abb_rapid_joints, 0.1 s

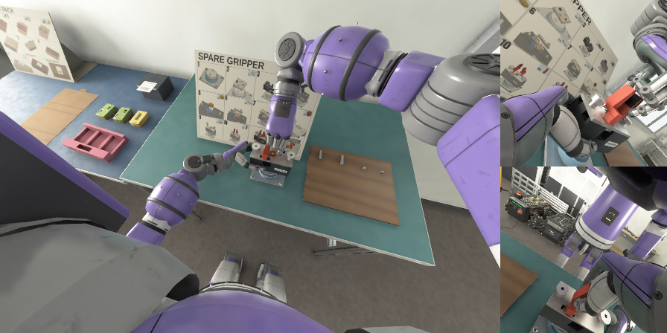R joints 93 7 -98 66 121 -101 -118, 377 6 1008, -7 -4 -100, -100 3 7, 7, tips 15 30 124, 15 61 126, 6 44 66, -10 42 59. L joints 2 15 -6 96 97 -47 -6, 380 46 920, -3 -98 -19, -100 4 0, 50, tips 16 -14 124, 22 -79 126, 4 -79 125, -12 -79 121. Torso joints 525. Base. Head 15 61. Camera 84 17 1403, 47 13 -87, 26 -97 0
T_ROB_R: MoveAbsJ [93.2,7.2,-98.0,65.7,121.5,-101.1,-118.4], vmax, fine, tool0;
T_ROB_R: g_MoveTo 7.5;
T_ROB_R: Set_thumb [15.4,29.8,124.3];
T_ROB_R: Set_index [15.5,60.8,125.7];
T_ROB_R: Set_middle [6.5,43.8,66.2];
T_ROB_R: Set_ring [-9.9,41.5,59.2];
T_ROB_L: MoveAbsJ [1.9,15.0,-5.6,95.6,96.7,-47.4,-5.8], vmax, fine, tool0;
T_ROB_L: g_MoveTo 49.9;
T_ROB_L: Set_thumb [15.8,-14.0,124.2];
T_ROB_L: Set_index [21.6,-78.6,125.9];
T_ROB_L: Set_middle [4.4,-79.2,125.1];
T_ROB_L: Set_ring [-11.5,-78.7,121.4];
Set_torso [524.7];
Set_base [0.0,0.0,0.0];
Set_head [15.0,61.0];

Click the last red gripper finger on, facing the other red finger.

T_ROB_R: MoveAbsJ [93.3,7.2,-97.9,65.7,121.4,-101.1,-118.4], vmax, fine, tool0;
T_ROB_R: g_MoveTo 0.0;
T_ROB_R: Set_thumb [15.8,34.9,123.2];
T_ROB_R: Set_index [15.8,54.7,124.6];
T_ROB_R: Set_middle [6.4,44.3,65.8];
T_ROB_R: Set_ring [-9.9,41.5,59.3];
T_ROB_L: MoveAbsJ [1.9,15.0,-5.6,95.5,96.5,-47.4,-5.6], vmax, fine, tool0;
T_ROB_L: g_MoveTo 34.8;
T_ROB_L: Set_thumb [16.1,-50.9,114.2];
T_ROB_L: Set_index [21.1,-57.5,121.5];
T_ROB_L: Set_middle [3.7,-68.2,123.1];
T_ROB_L: Set_ring [-11.9,-73.6,121.0];
Set_base [0.0,-0.1,0.0];
